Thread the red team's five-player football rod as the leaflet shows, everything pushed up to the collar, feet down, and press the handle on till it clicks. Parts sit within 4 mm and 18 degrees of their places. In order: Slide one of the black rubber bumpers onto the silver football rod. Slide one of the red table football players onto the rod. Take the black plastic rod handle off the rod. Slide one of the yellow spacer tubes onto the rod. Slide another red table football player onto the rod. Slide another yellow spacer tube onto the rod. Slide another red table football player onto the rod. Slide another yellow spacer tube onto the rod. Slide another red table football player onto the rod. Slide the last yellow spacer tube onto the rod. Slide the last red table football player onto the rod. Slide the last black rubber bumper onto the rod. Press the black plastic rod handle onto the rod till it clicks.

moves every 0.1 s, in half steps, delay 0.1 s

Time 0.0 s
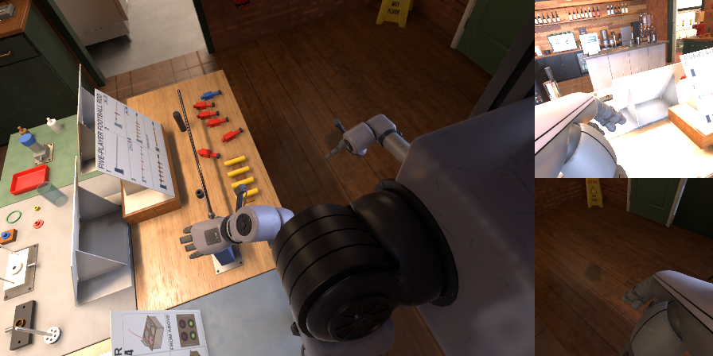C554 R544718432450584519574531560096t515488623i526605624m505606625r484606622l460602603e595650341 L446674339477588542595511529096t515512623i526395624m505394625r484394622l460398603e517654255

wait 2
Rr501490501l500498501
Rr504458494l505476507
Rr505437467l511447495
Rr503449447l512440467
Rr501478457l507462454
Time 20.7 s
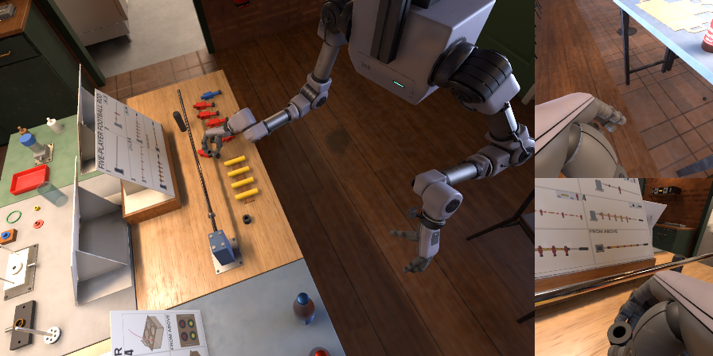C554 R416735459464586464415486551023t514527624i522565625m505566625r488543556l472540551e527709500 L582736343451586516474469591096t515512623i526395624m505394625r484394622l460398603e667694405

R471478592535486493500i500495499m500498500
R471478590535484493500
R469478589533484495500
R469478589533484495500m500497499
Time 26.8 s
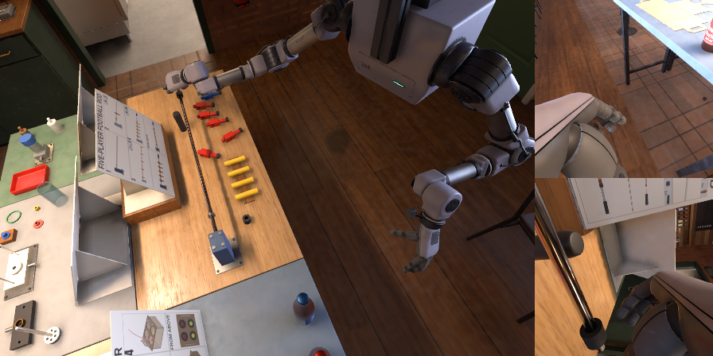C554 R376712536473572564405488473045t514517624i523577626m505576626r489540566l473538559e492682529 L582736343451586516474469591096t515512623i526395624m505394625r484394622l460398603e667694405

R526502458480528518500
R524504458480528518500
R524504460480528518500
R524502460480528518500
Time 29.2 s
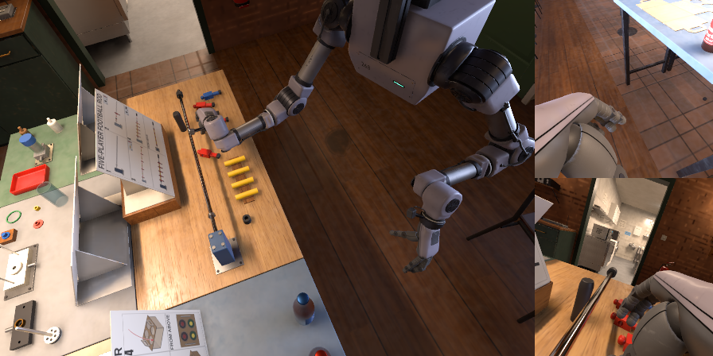C554 R408725481457587525487467594045t514517624i523577626m505576626r489540566l473538559e505700480 L582736343451586515474469591096t515512623i526395624m505394625r484394622l460398603e667694405

R524522460480528518500
R526522460480528518500
R526524458480526518500
R526524458480526518500
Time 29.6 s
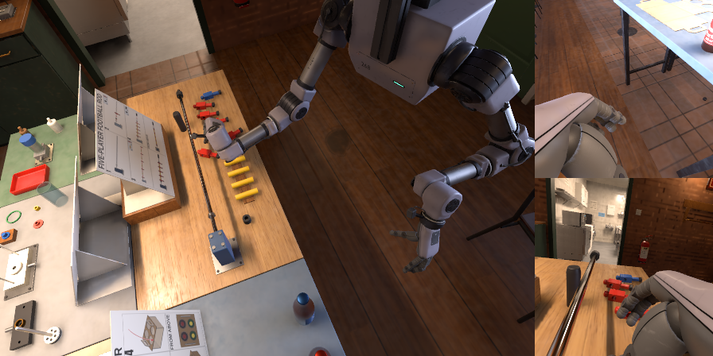C554 R413730472450584522511481598045t514517624i523577626m505576626r489540566l473538559e507699473 L582736343451586516474469591096t515512623i526395624m505394625r484394622l460398603e667694405

R522526460480526516500
R518530466480524514500
R502534480487518511500
R489536493493510505500
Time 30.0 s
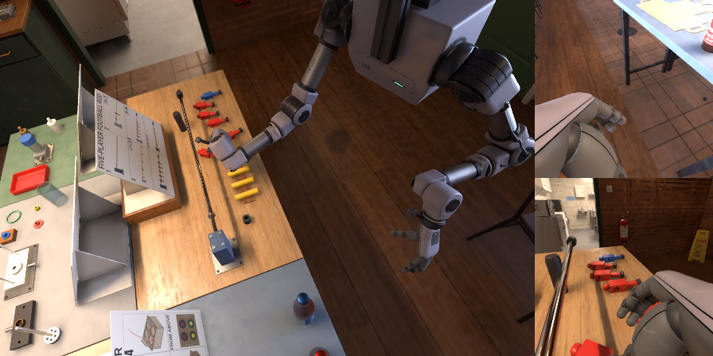C554 R417735465444580520529496596045t514517624i523577626m505576626r489540566l473538559e508698468 L582736343451586515474469591096t515512623i526395624m505394625r484394622l460398603e667694405

R488524501
hold
hold
hold
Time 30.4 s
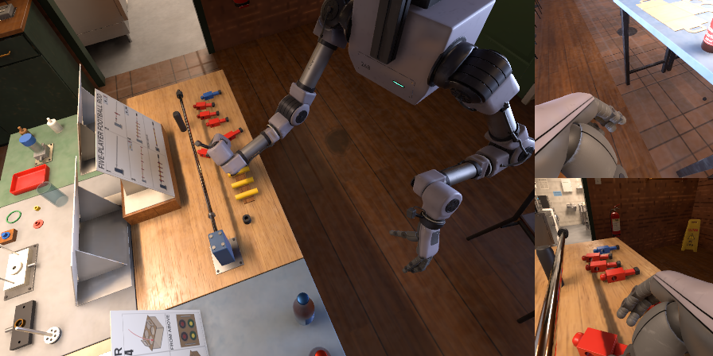C554 R416740464443580521533499594045t514517624i523577626m505576626r489540566l473538559e506695466 L582736343451586516474469591096t515512623i526395624m505394625r484394622l460398603e667694405

R494510501
R487520505
R483526506
R483526506
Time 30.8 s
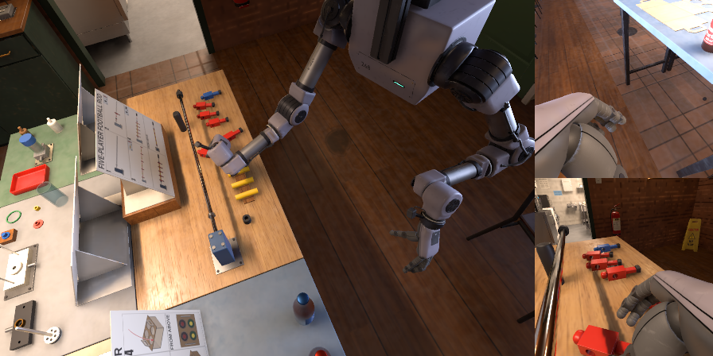C554 R415742465443580521533499594045t514517624i523577626m505576626r489540566l473538559e504695466 L582736343451586516474469591096t515512623i526395624m505394625r484394622l460398603e667694405

R483522504
R487520505
R492510503
hold
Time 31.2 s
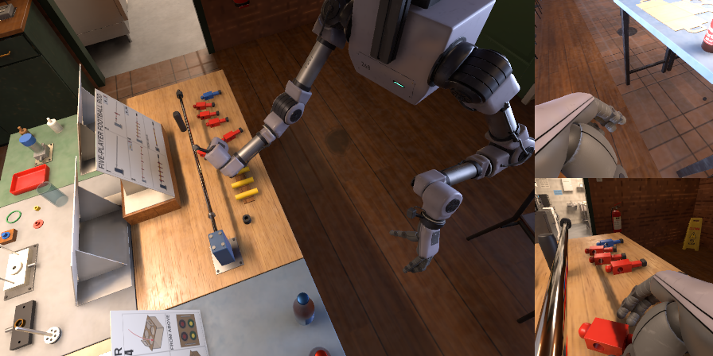C554 R411747466443580521533499594045t514517624i523577626m505576626r489540566l473538559e500691465 L582736343451586516474469591096t515512623i526395624m505394625r484394622l460398603e667694405

hold
Rt501502500i500498500m500498500
Rt501506500i499494500m500495500
Rt500509500i499491500m500491500
Rt500510500i499494500m500490500
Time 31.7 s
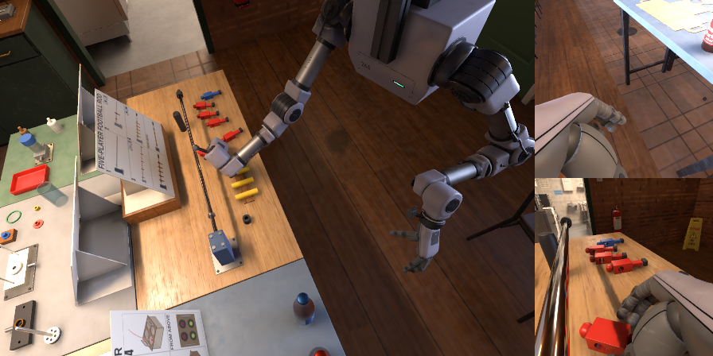C554 R411748466443580521533499594038t515521624i523573626m505573625r489540566l473538559e500691465 L582736343451586516474469591096t515512623i526395624m505394625r484394622l460398603e667694405

Rt500504500i499494500m500495500
Rt500499500i500498500m500499500
Rt501506498i500496499m500497498r500500499
R500502498t501513496i500495498m500494497r500500497l500500497
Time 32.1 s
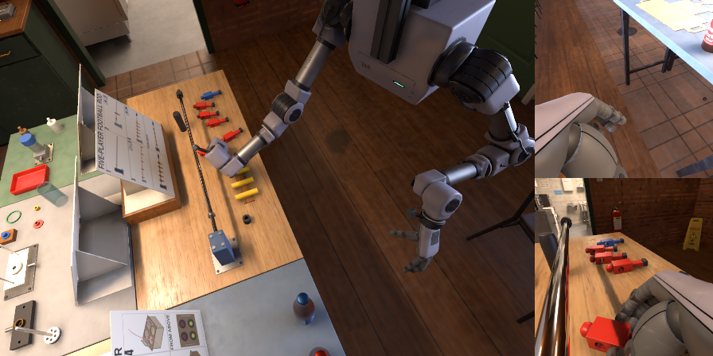C554 R411747466443580520533499594029t515524625i522567626m505568626r489540566l473538559e500691465 L582736343451586516474469591096t515512623i526395624m505394625r484394622l460398603e667694405

R502500498t502518495i499493498m500492497
R508488497t501511498i500495499m500495499r500500497
R517476496r500500497l500500498
R531460493l500500498
